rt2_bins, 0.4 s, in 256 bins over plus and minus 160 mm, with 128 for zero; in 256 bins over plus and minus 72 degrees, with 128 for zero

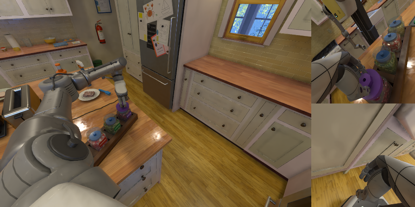R -20 -318 472, 0 0 -100, -93 -37 0, 30, tips 15 28 134, 25 74 135, 6 74 135, -11 74 131. L 495 582 1085, -1 0 -100, 51 86 -1, 31, tips 15 -26 134, 26 -74 136, 6 -72 135, -11 -46 61. Base. Head 35 40. Camera 122 51 1599, 63 44 -65, 57 -82 0

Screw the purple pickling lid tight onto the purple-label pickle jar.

0 128 128 128 128 128 128 182 128 128 128 128 128 128 128 128 128 128 128 128 128 128 129 128 128 126 173 128 144 131 129 118 130 128 120 131 128 128 128 128 128 128 128 128
